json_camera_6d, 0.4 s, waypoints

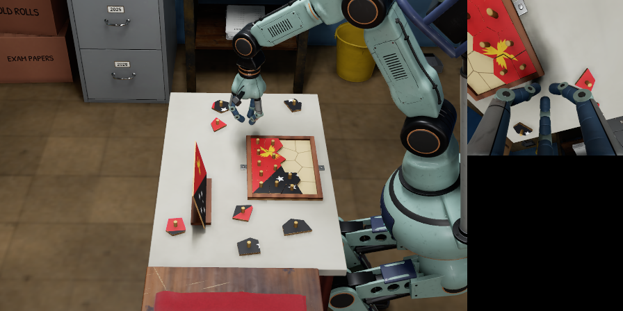R 41 -109 1814, -1 76 66, -60 -53 60, 17, tips 0 -17 147, 14 8 147, -14 8 147. Base. Camera 1178, 1 -75 -66
{"arm": {"position": [0.041, -0.109, 1.814], "rotation": [-0.796, 0.391, -0.462, -0.605, -0.526, 0.598], "gripper": 0.017, "thumb": [0.000, -0.017, 0.147], "index": [0.014, 0.008, 0.147], "middle": [-0.014, 0.008, 0.147]}, "base": [0.000, 0.000, 0.000]}

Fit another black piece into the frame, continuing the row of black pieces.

{"arm": {"position": [-0.038, -0.189, 1.927], "rotation": [-0.776, 0.408, -0.481, -0.631, -0.515, 0.581], "gripper": 0.017, "thumb": [0.000, -0.016, 0.147], "index": [0.014, 0.008, 0.146], "middle": [-0.014, 0.008, 0.146]}, "base": [0.000, 0.000, 0.000]}
